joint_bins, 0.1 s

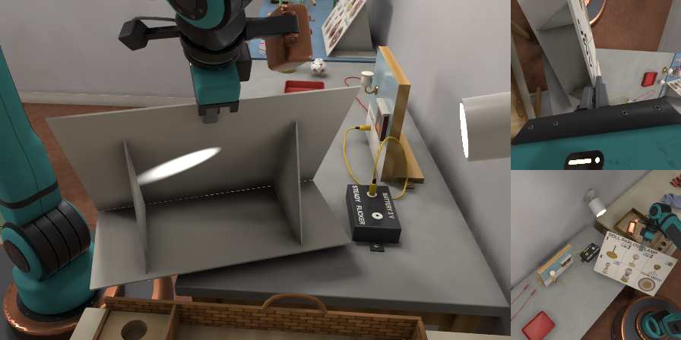R joints 29 -11 109 21 104 -46, 452 -128 265, -15 48 -86, -26 82 50, 3. Camera 551 -657 515, -6 84 -54, 100 7 0

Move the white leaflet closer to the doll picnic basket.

136 129 128 130 126 134 0
